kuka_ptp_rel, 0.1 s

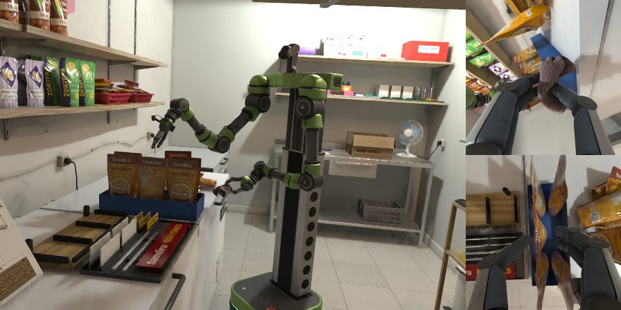R joints -8 45 89 11 -88 131, 763 -148 1193, 35 -28 -90, -62 -78 0, 38, tips 0 -28 145, 12 27 146, -12 26 146. L joints -79 -13 109 -49 -91 42, 351 -101 952, 94 -31 -14, 4 52 -85, 1, tips 0 13 145, 12 -6 147, -12 -5 146. Torso joints 680. Base. Camera 1457 1576 1477, -55 -82 -17, -83 55 6

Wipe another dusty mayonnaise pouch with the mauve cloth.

R: PTP_REL {A1 -0.05, A2 0.14, A3 -0.34, A4 -0.03, A5 0.21, A6 0.00}
R: GRIP(37.7)
L: GRIP(0.0)
